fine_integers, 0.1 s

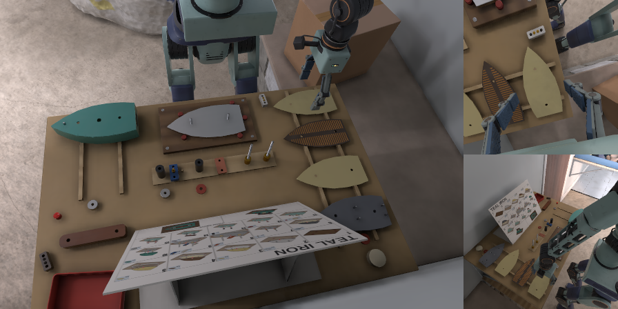R 291 238 68, 0 -1 -100, -100 3 0, 105. Base. Camera 795 -154 747, -43 16 -89, 20 98 7
29126,23807,6806,21801,-22529,104,10455,0,0,0

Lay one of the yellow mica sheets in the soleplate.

29085,24573,5914,21864,-22588,-4,10455,0,0,-1
